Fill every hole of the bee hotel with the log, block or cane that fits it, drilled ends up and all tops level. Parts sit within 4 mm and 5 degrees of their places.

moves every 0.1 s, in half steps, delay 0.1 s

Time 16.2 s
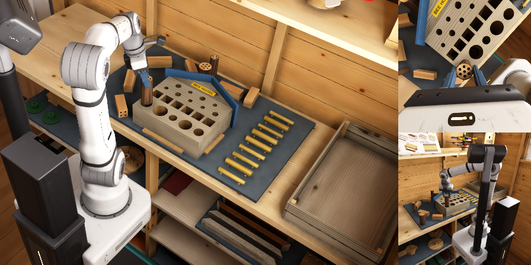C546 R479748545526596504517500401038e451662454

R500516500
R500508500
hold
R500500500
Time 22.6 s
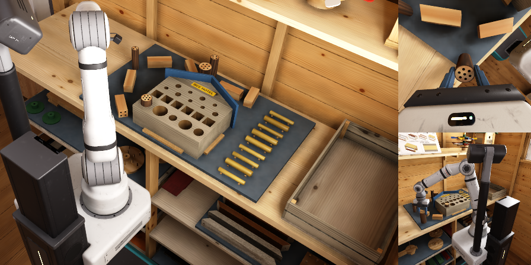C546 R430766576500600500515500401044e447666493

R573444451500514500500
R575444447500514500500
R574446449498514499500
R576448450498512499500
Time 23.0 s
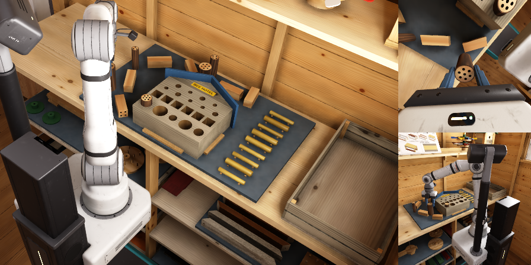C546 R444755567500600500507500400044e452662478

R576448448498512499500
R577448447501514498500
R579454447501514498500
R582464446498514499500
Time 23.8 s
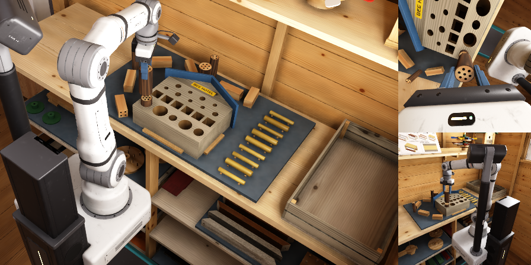C546 R480737542500600500484500401044e449662455

R588512443498514499500
R587522445498514499500
R584528447501514498500
R576530450499514497500
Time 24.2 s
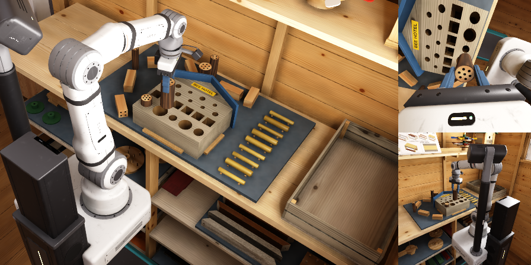C546 R499739530499600500473500404044e445662455

R560532460498510499500
R541532475498506499500
R521520488
hold
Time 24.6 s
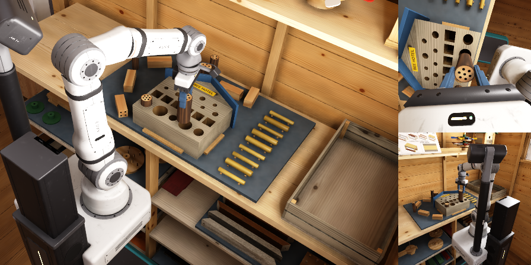C546 R512746521500600500466500406044e446662459

hold
hold
R500510500
R501520498
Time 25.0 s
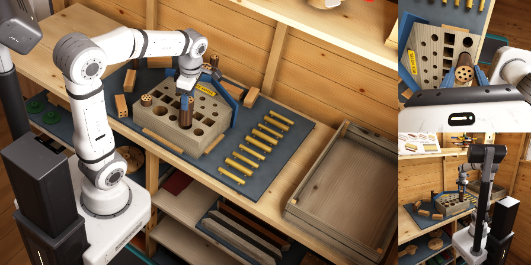C546 R513747520500600499466499406044e447662460

R503522499
R500518500
hold
R500502500
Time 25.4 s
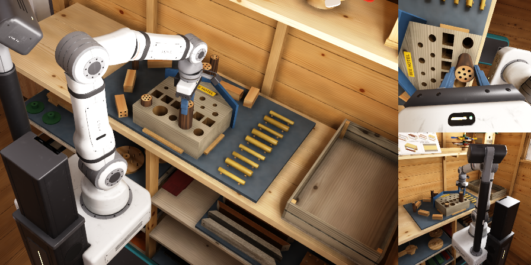C546 R513752520500600499466499406044e448662461

hold
hold
R500524500
R500552500
R502566501
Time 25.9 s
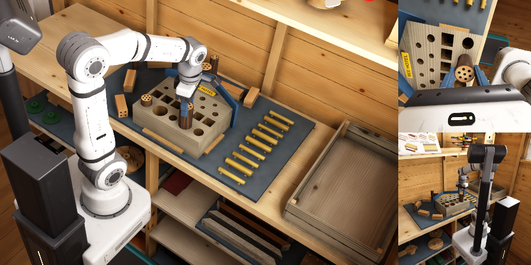C546 R513755520500600499466499406044e449661461

R500566500
R498550499
R500532500
R500514500
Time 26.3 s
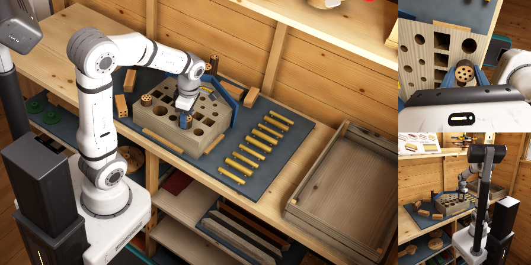C546 R513768520500600499466499406044e453661466

R500504500
hold
hold
R500500500
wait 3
R500500500500500500510
R500500500500500500509
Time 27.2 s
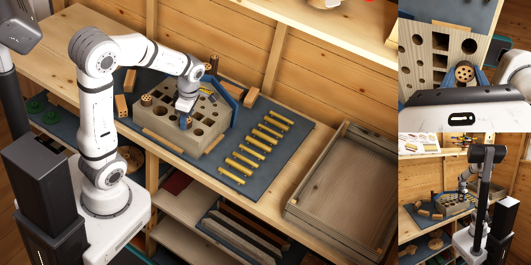C546 R513769520500600499466499406044e454661466

hold
hold
R500488500
R500462500
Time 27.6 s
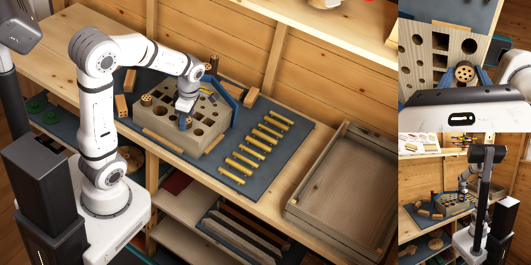C546 R513769520500600499466499406053e454661466

R504444495504502502500
R517452484505504507500
R535472470506504514477
R553494455511506523500
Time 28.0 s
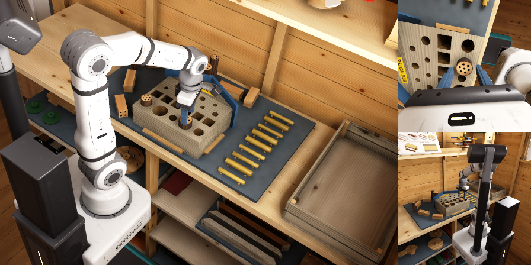C546 R514761519499600501465501406053e451661463

R564510442514510527500
R566522439513510529500
R565532440513510529500
R567536441514510527500
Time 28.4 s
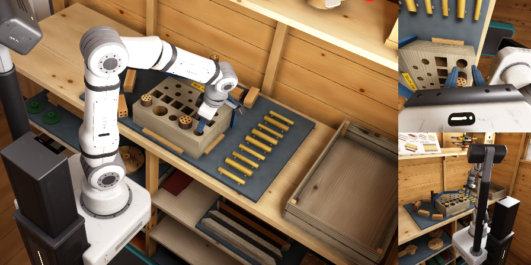C546 R527761507479597512458502409030e462662469

R565534440514508527500
R564534442514508527500
R566536443514510527500
R565536440514510527500
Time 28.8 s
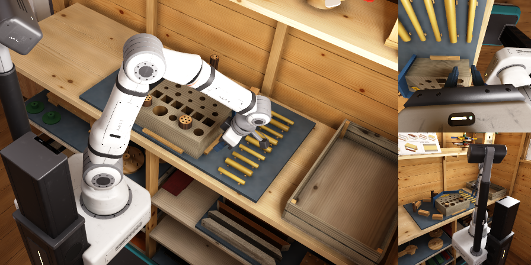C546 R540768496463590523452503412030e486667469

R562536441512508526500
R559538447511508523500
R550540457510508520500
R535542470508506515500
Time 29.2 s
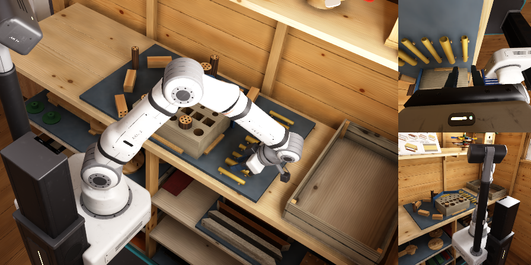C546 R555777482446576536445501416030e509679463

R520536483505502509500
R507518495
hold
hold
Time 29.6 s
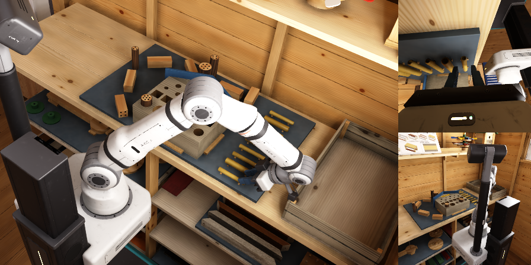C546 R561784477441570541443500418030e519687459

hold
R500510500
R498520499498502499500
R500522500
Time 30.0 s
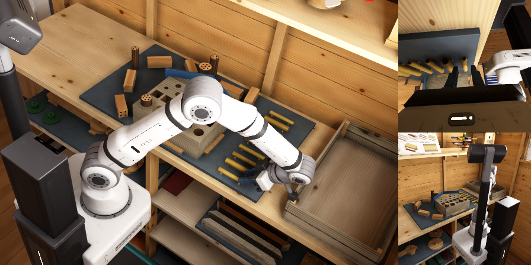C546 R560784478441570540443500418030e520687459

R500520500500500500493
R500516500
R500510500
hold
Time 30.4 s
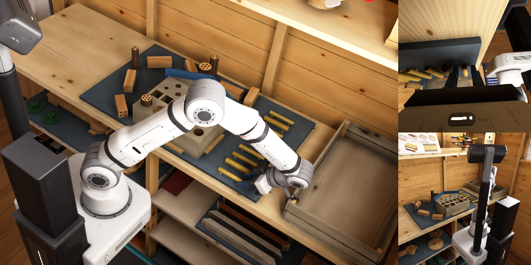C546 R560789477442570540443499418025e521689459

hold
R500500500500500500477
hold
hold
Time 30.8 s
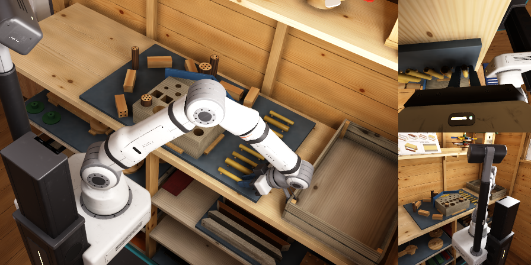C546 R560789478442570540443499418015e522689459

hold
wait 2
R498466504499500497500
R494432513496500494500
R481416529491500487500
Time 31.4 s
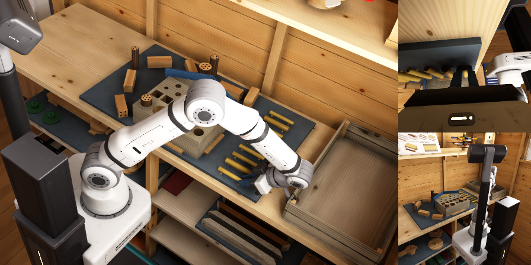C546 R560787478442571540443500418013e520688460

R474416545486500482500
R471418555484500479500
R470418557485500477500
R470422557483500476500
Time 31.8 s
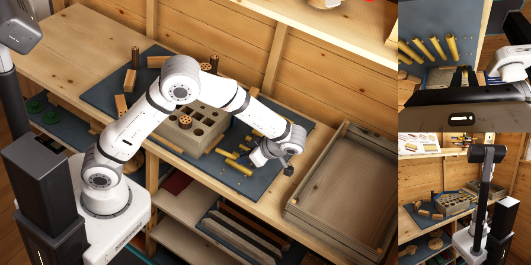C546 R556769487452581533443499418013e502675466

R469428558483500476500
R467444564482500473500
R464460569479500470500
R465470572479500470500
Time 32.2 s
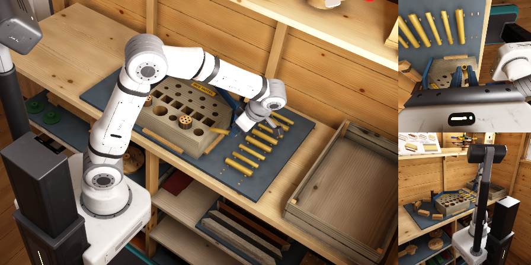C546 R549754500469593521443499418013e481666470

R465474572479500470500
R463476571479500470500
R463478571479500470500
R465480572479500470500
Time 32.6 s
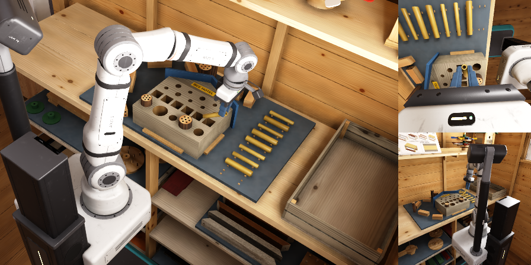C546 R541748516492600504442499418013e466662472

R466482570479500470500
R463482571480500468500
R463484571479500470500
R465488572479502470500
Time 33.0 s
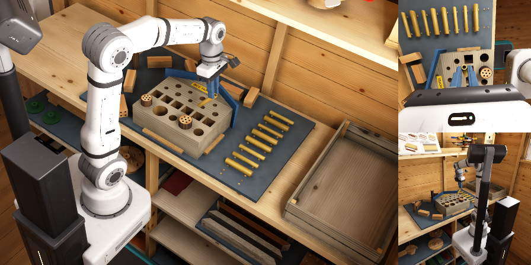C546 R533743531516598488443499418013e460662473

R465492572479502470500
R463494571479500470500
R463498571479500470500
R466502570479500470500
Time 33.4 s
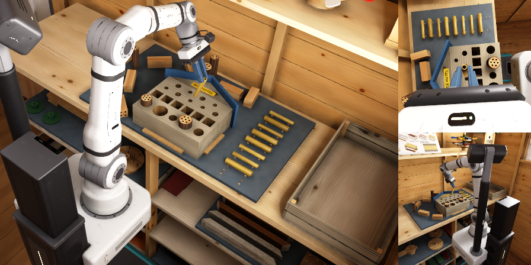C546 R525741547538588472442499418013e462663483

R468506565480500472500
R473516551484500479500
R481524535489500486500
R492516516495500493500
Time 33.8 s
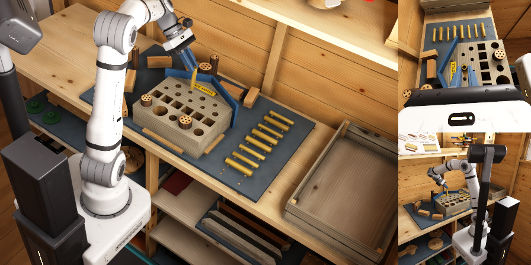C546 R518743561555573460442499418013e462668499

R498506504
hold
hold
R500510500
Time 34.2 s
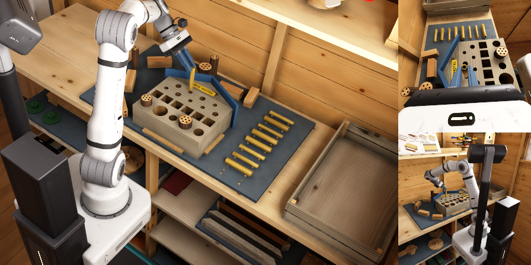C546 R516745563558570459442499418013e462669503

R499520497
R501522498
R500518500
hold
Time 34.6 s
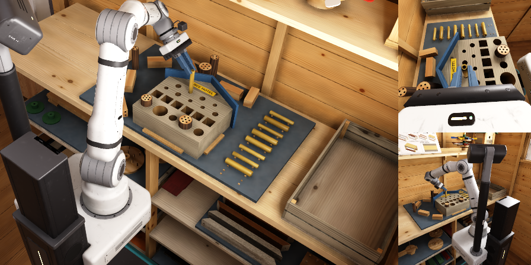C546 R516748563558570458442499418013e462670504

R500512500
hold
hold
R503506499
R503504499
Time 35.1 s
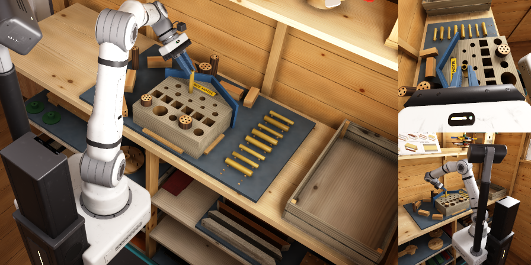C546 R516749563559570459442500418013e462670504

hold
R503504499499500502500
R503506499
R501508498
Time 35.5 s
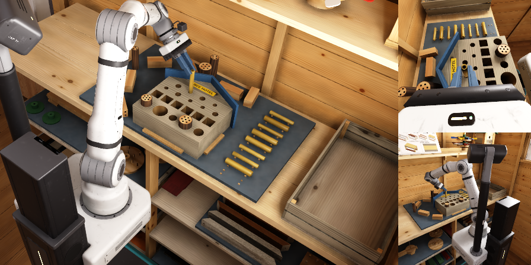C546 R516749563558570458442499418013e462670504

R501514498499500502500
R501518498
hold
R503518499
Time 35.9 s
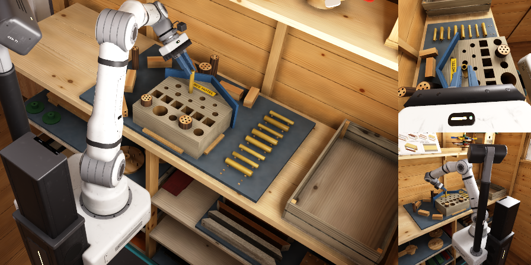C546 R516749563559569458442499418013e462670505

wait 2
R503514499
R504512497
R506512496
R507512495500500504500
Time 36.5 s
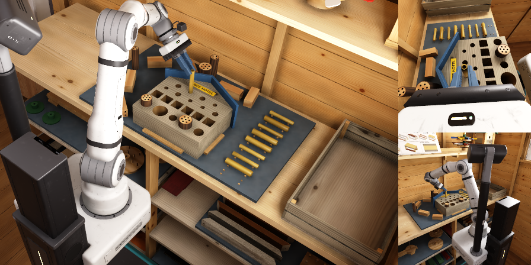C546 R516749563558569458442499418013e462670505

R507514495
R504518497
R501522498
R501524498
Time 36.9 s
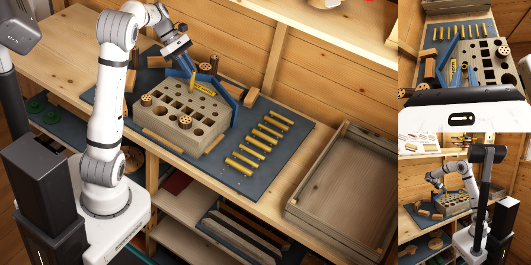C546 R517749563558570458442499418014e462670504

R503522499
hold
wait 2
R501512498
R501510498
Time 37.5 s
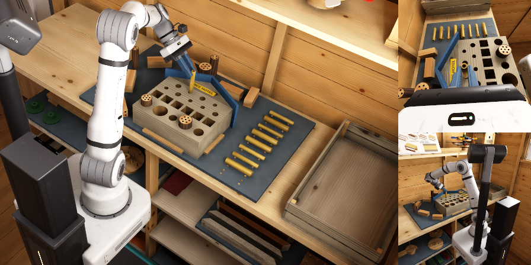C546 R517750563558569458442499418013e462670505

R502508496499500506500
R502508496501500507500
R499512497
R499514497
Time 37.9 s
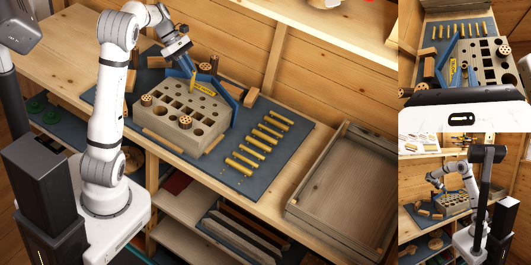C546 R517750562557571459443498418013e463670504

R498520499
R501524498
R501522498
R501518498
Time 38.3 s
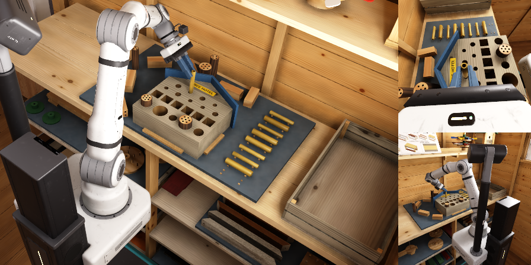C546 R517751563557571459443499418014e463670505

hold
hold
R501506498
R501498498
R498494499
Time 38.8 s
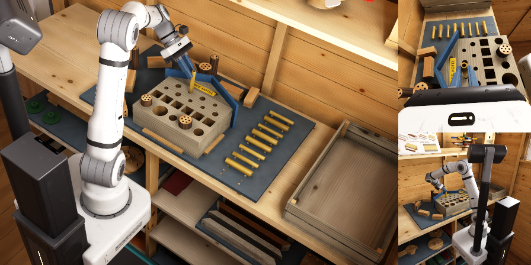C546 R517751563557571458443498418013e463670504

R493490501498500499500
hold
hold
hold
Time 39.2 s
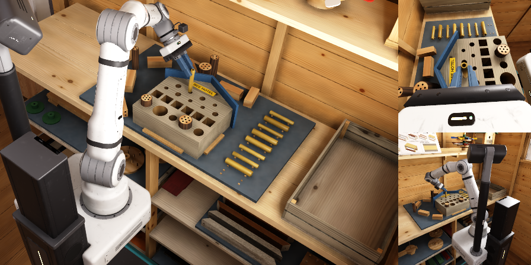C546 R516750563557571458443497418013e462670504

R502498501501500498500
R501498503
R499504502501500498500
R500510500
R500512500
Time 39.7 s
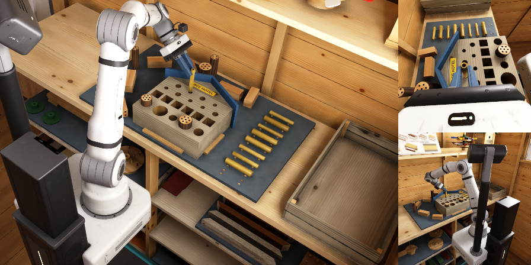C546 R517750563557570458442498418013e462670504

R500514500
hold
hold
hold
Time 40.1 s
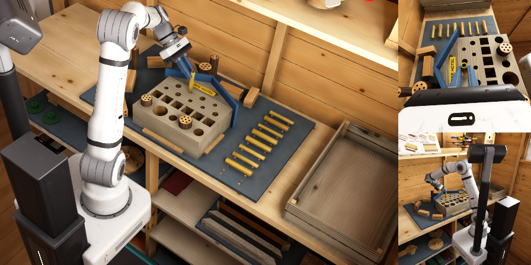C546 R517752563558570458442498418013e462671505

R500524500
R500548500
R502562501
R500562500
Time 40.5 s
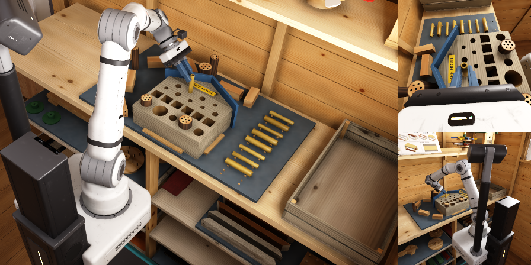C546 R517756563558570458442498418013e463672507

R500548500
R500532500500500500500
R501516498
hold
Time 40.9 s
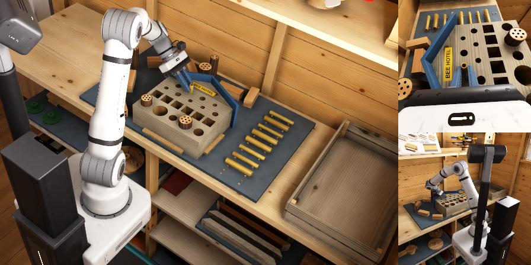C546 R517768563558570458442498418013e464674512

hold
R501500498500500500510
R501500498500500500509
hold
hold
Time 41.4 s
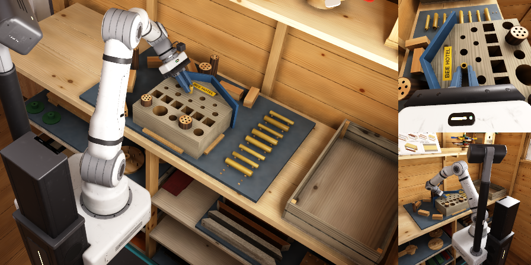C546 R516769563558570458442499418013e464674513

R500494500
R500468500
R501440503
R510438520504500506500
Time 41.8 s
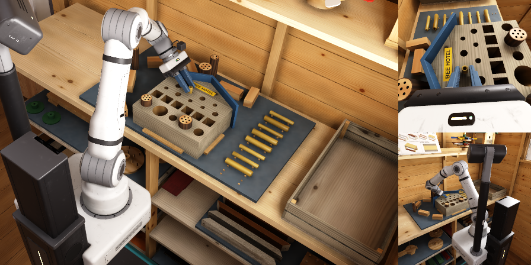C546 R517766563558570458442498418022e464673511

R521456544508500511527
R535474570512502517500
R542486587516500521500
R547496596518500522500
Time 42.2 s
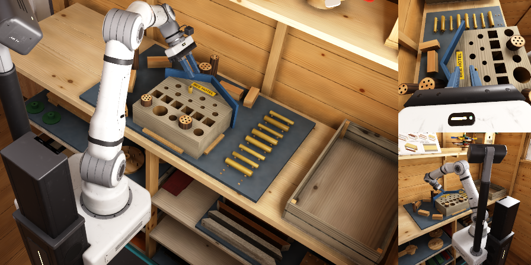C546 R521756572552576462442498419025e466674512

R548502597518500522500
R547510599517500524500
R546516598519500525500
R544522593518500522500
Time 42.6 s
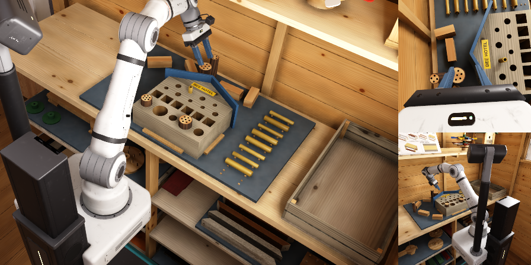C546 R531756593537589472442498419049e476684524

R539528584517500520500
R528534565513498515500
R518536540509498509500
R508524520505500504500
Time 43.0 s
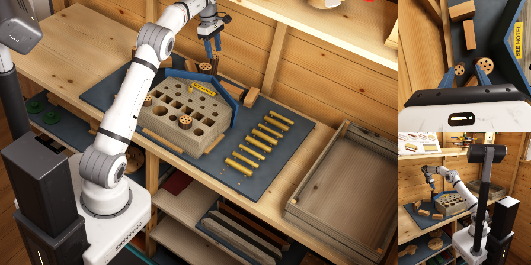C546 R539762611522596483442499419049e486700536

hold
hold
hold
hold
